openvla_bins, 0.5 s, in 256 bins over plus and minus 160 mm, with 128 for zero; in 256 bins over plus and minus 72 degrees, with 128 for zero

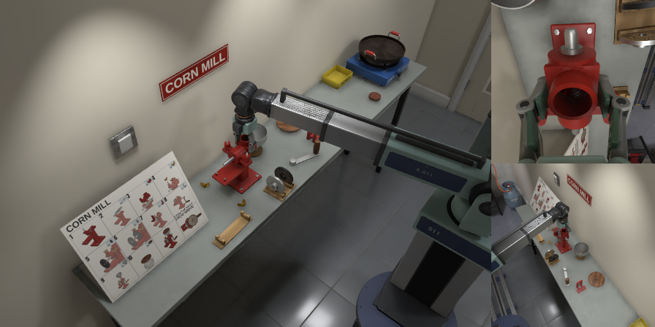R -3 -70 1544, 0 67 74, 74 50 -45, 53. Base. Camera 1275, 0 -68 -74

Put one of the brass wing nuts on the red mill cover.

128 128 128 128 128 128 174 128 128 128
